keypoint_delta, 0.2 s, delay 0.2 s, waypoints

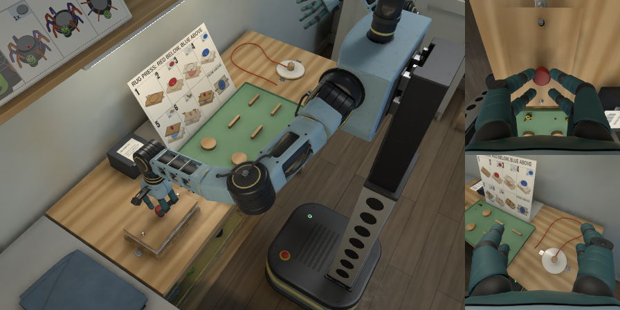R 266 842 1410, -83 56 0, 3 5 100, 112, tips 19 -66 131, 19 66 131, -19 66 131, -19 -66 131. L -209 1036 691, -2 100 0, -83 -2 55, 19, tips 19 18 131, 19 -17 131, -19 -18 131, -19 18 131. Base. Camera 1141, 0 76 65, 100 0 0

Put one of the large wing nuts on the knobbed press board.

R500500501501500498499500499i500500500m500500500r500500500 L547474564450484507442500517t500499500i500502500m500502500r500498500 B501500500
